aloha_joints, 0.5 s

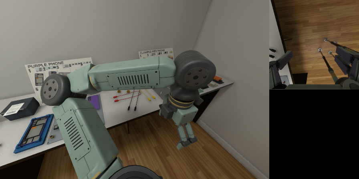R joints -47 110 48 136 46 98 -29, 429 -137 990, 0 -6 -100, -95 -31 2, 120. Torso joints 577. Base. Camera 243 0 1320, 80 0 -61, 1 -100 0
[-0.820, 1.916, 0.835, 2.367, 0.808, 1.711, -0.506, 1.00, 0.577, 0.000, 0.000, 0.000]

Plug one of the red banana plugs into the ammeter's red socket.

[-0.820, 1.914, 0.839, 2.366, 0.810, 1.711, -0.504, 1.00, 0.577, 0.027, 0.000, 0.000]
